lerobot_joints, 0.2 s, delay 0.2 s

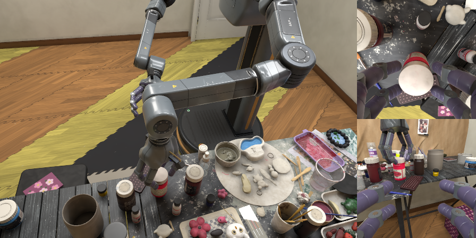R joints 58 9 -97 70 -132 -12 -76, 555 367 92, 31 94 -14, 95 -31 0, 74, tips 22 -46 176, 22 47 176, -22 47 176, -22 -47 176. L joints 27 74 -30 81 76 -86 -149, 567 672 103, 0 0 -100, 85 52 0, 48, tips 22 34 176, 22 -34 176, -22 -34 176, -22 35 176. Torso joints 624. Camera 662 1130 843, -21 -67 -72, -97 24 6
{"right_j1.pos": 58.4, "right_j2.pos": 8.6, "right_j3.pos": -97.1, "right_j4.pos": 70.5, "right_j5.pos": -132.1, "right_j6.pos": -12.5, "right_j7.pos": -75.9, "right_grip.pos": 49, "right_thumb_x.pos": 22.1, "right_thumb_y.pos": -46.4, "right_thumb_z.pos": 176.0, "right_index_x.pos": 22.1, "right_index_y.pos": 46.6, "right_index_z.pos": 175.6, "right_middle_x.pos": -22.1, "right_middle_y.pos": 46.7, "right_middle_z.pos": 175.6, "right_ring_x.pos": -22.1, "right_ring_y.pos": -46.6, "right_ring_z.pos": 175.6, "left_j1.pos": 27.0, "left_j2.pos": 73.6, "left_j3.pos": -29.7, "left_j4.pos": 80.9, "left_j5.pos": 75.9, "left_j6.pos": -86.1, "left_j7.pos": -149.3, "left_grip.pos": 32, "left_thumb_x.pos": 22.1, "left_thumb_y.pos": 33.6, "left_thumb_z.pos": 176.1, "left_index_x.pos": 22.1, "left_index_y.pos": -33.8, "left_index_z.pos": 176.2, "left_middle_x.pos": -22.1, "left_middle_y.pos": -33.8, "left_middle_z.pos": 176.1, "left_ring_x.pos": -22.1, "left_ring_y.pos": 34.7, "left_ring_z.pos": 175.8, "t1.pos": 624.3}

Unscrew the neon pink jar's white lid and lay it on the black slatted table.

{"right_j1.pos": 58.4, "right_j2.pos": 8.6, "right_j3.pos": -97.1, "right_j4.pos": 70.5, "right_j5.pos": -132.1, "right_j6.pos": -12.5, "right_j7.pos": -75.9, "right_grip.pos": 49, "right_thumb_x.pos": 22.1, "right_thumb_y.pos": -46.4, "right_thumb_z.pos": 176.0, "right_index_x.pos": 22.1, "right_index_y.pos": 47.0, "right_index_z.pos": 175.6, "right_middle_x.pos": -22.1, "right_middle_y.pos": 47.0, "right_middle_z.pos": 175.6, "right_ring_x.pos": -22.1, "right_ring_y.pos": -46.9, "right_ring_z.pos": 175.6, "left_j1.pos": 27.0, "left_j2.pos": 73.6, "left_j3.pos": -29.7, "left_j4.pos": 80.8, "left_j5.pos": 75.9, "left_j6.pos": -86.1, "left_j7.pos": -149.3, "left_grip.pos": 22, "left_thumb_x.pos": 22.1, "left_thumb_y.pos": 26.0, "left_thumb_z.pos": 176.1, "left_index_x.pos": 22.1, "left_index_y.pos": -25.3, "left_index_z.pos": 176.2, "left_middle_x.pos": -22.1, "left_middle_y.pos": -26.3, "left_middle_z.pos": 176.1, "left_ring_x.pos": -22.1, "left_ring_y.pos": 27.0, "left_ring_z.pos": 175.8, "t1.pos": 624.3}
